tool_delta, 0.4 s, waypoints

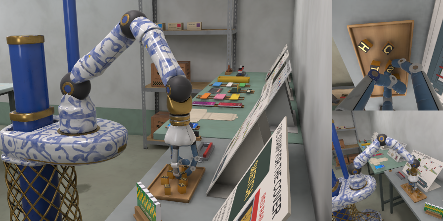R 36 438 1046, 1 100 0, 63 -1 -78, 28, tips 0 28 103, 16 10 147, -17 10 147. Base. Camera 467, 0 23 97, 100 2 0

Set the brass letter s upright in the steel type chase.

R501499482500500500485i495500498m506499498 B500500500
